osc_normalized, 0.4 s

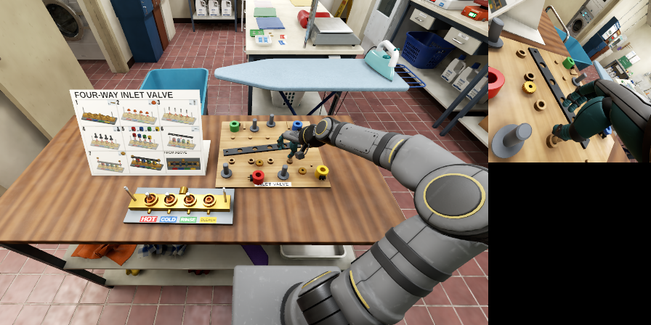R 530 16 949, 9 6 -99, 84 53 11, 32, tips 13 17 105, 20 61 105, 6 62 106. Base. Camera 17 159 1481, 65 1 -76, 1 -100 0

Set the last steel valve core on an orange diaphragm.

[0.043, -0.074, -0.085, -0.003, 0.003, -0.058, 0.21, 0.000, 0.000, 0.000, 0.000, 0.000, 0.000, 0.000, 0.000, 0.000, 0.000, 0.000, 0.000]
